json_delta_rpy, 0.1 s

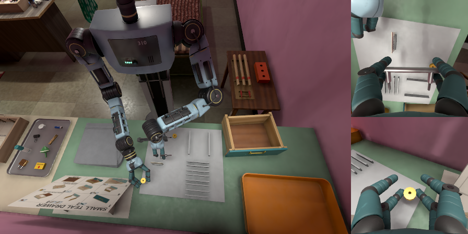R 584 -48 75, 79 37 -49, 42 -91 0, 44, tips 18 -30 131, 19 30 131, -19 20 134, -19 -18 134. L 426 54 152, 0 0 -100, -100 1 0, 82, tips 19 54 132, 19 -44 134, -19 -60 131, -19 60 130. Base. Camera 686 173 947, -47 -4 -88, 4 100 -6

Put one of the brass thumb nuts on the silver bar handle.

{"right": {"position": {"x": -13.3, "y": -4.7, "z": 5.7}, "rotation": {"roll": -2.1, "pitch": 2.9, "yaw": 5.2}}, "left": {"position": {"x": 11.2, "y": 2.5, "z": 1.6}, "rotation": {"roll": -0.1, "pitch": 0.1, "yaw": 5.1}}}
